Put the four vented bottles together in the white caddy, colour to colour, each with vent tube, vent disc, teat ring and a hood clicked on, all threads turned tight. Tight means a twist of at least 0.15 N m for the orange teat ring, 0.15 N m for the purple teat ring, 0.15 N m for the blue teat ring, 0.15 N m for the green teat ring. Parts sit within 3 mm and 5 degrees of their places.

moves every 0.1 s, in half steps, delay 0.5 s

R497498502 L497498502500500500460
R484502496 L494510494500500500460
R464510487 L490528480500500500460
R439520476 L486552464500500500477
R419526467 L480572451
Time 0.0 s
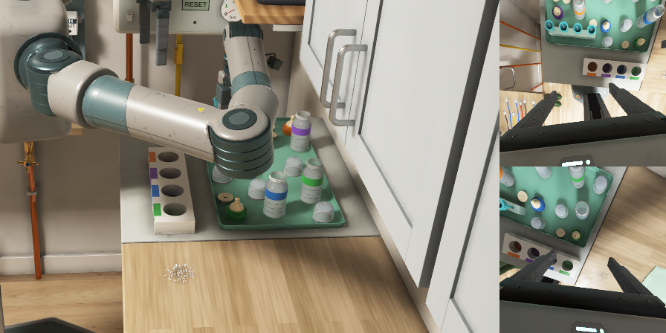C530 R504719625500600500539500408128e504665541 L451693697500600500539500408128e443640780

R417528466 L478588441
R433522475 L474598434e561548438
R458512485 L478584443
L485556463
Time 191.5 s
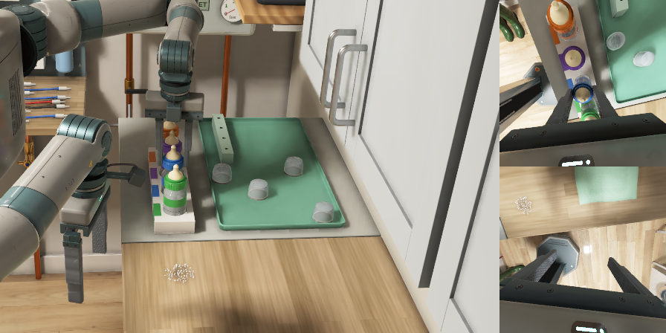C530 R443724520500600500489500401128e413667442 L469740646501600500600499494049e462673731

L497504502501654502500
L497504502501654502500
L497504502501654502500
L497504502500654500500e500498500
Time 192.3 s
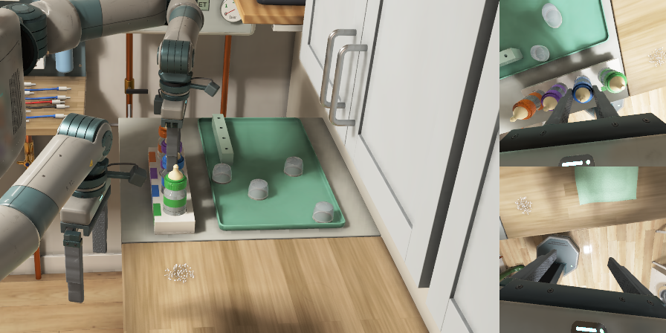C530 R443724520500600500489500401128e413667442 L469740646500600500479500402049e461673731

hold
L497502502500510500500
hold
hold
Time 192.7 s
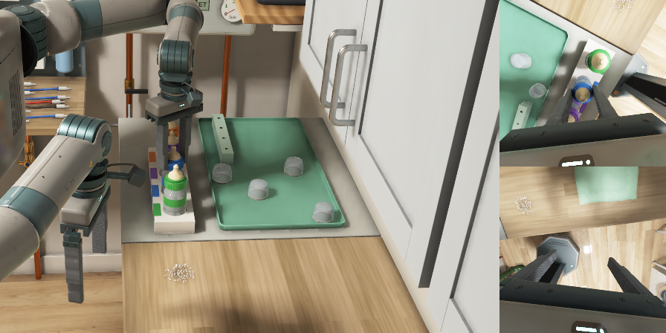C530 R443724520500600500489500401128e413668442 L469740646501600500415500447049e461672731

hold
L498498501500500500500
hold
hold
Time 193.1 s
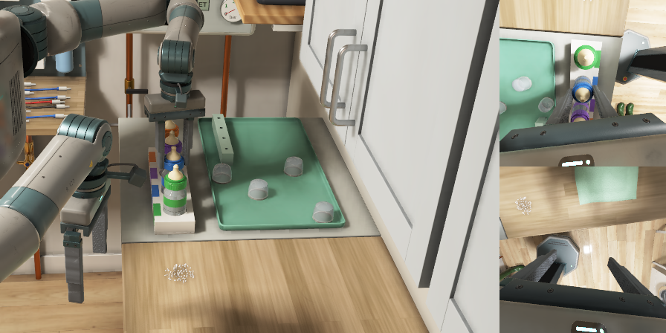C530 R443724520500600500489500401128e413668442 L469740646500600500407500464049e461672731

hold
L498498501500500500510
L498500501500500500509
L498500501500496500500
L498500501500460500500
L497500499500414500500
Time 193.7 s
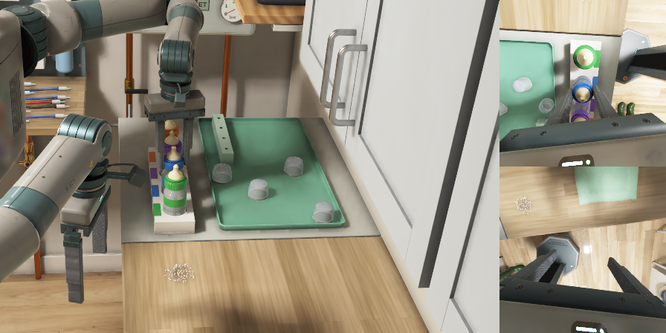C530 R443725520500600500489500401128e413668442 L469740646500600500406500465049e461672731

L496500500500374500500e502502499
L496500500500352500500
L498498501500344500500
L498498501500340500500e502500499
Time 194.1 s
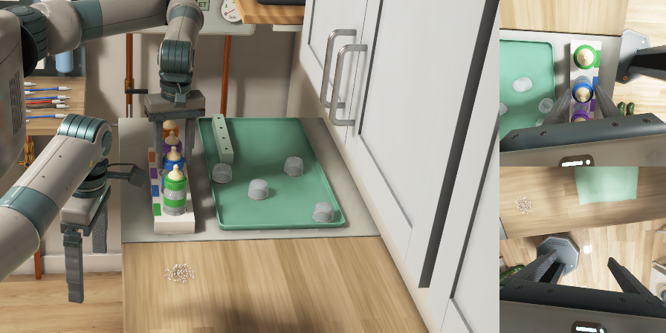C530 R443724520500600500489500401128e413668442 L469741646500600500407500464058e461672731

L498498501500338500500
L498498501500338500500
L497498499500338500500e501502502
L497500499500338500500
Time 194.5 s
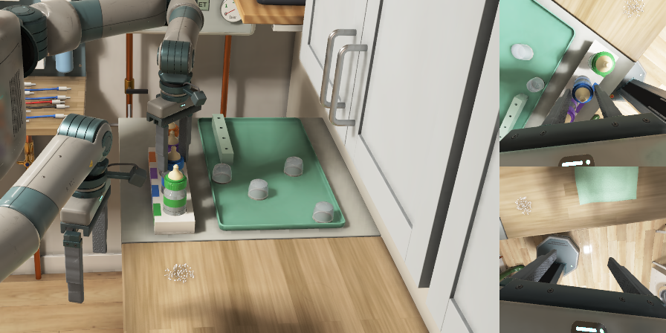C530 R443724520500600500489500401128e413668442 L469741646500600500445500417058e461673731

L497500499499338498500
L498500501499338498500e500500500
L498498501499340498500
L498498501499340498500
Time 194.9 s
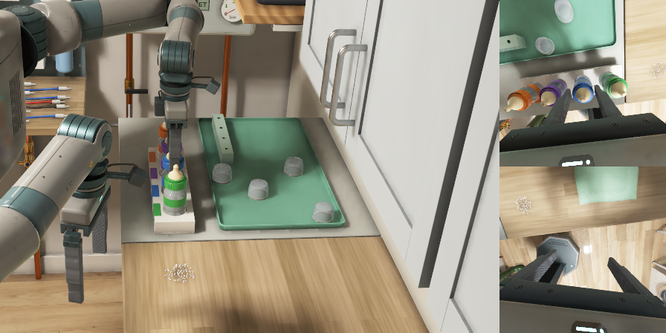C530 R443724520500600500489500401128e413668442 L469741647500600501536501407058e462673731

L497498499498338501500e500498500
L498498501500338500500
L498498501500338500500
L498498501500338500500
